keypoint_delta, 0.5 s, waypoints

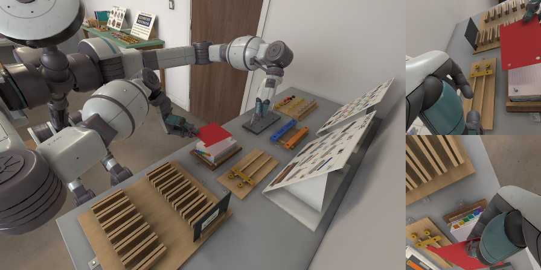R -6 453 591, 95 25 -21, -20 95 22, 0, tips 21 49 153, 25 65 154, 9 56 78. L 255 423 677, 0 100 0, 30 0 95, 12, tips 24 -35 133, 26 -81 135, 8 -54 93. Base. Camera 584, 4 62 79, 100 -6 0

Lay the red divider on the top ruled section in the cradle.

R516526519501487501503488499t504516495i503484493m500500500 L500500500499500495502500504t500500500i500500500m500499499 B500500500
